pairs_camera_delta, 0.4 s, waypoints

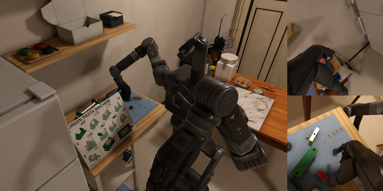R -157 -8 1615, -26 66 70, 91 42 -5, 57, tips 15 -2 125, 15 96 126, 6 44 74, -10 40 66, -21 39 60. L 65 191 519, 2 79 61, 77 -40 50, 96, tips 15 12 123, 21 -106 124, 4 -106 125, -13 -107 122, -28 -104 102. Base. Camera 1090, -2 -79 -61

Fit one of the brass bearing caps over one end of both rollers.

R: position x=+106 y=-15 z=+91 rotation rx=-8.3 ry=+4.7 rz=-18.2 grip=+1 thumb thumb_x=+0 thumb_y=-1 thumb_z=+0 index index_x=+0 index_y=+0 index_z=+0 middle middle_x=+0 middle_y=-1 middle_z=-1 ring ring_x=+0 ring_y=+0 ring_z=+0 little little_x=+0 little_y=+0 little_z=+0 | L: position x=+0 y=-1 z=+0 rotation rx=-0.1 ry=+0.0 rz=+0.0 | base forward=+0 left=+0 turn_left=+0.0
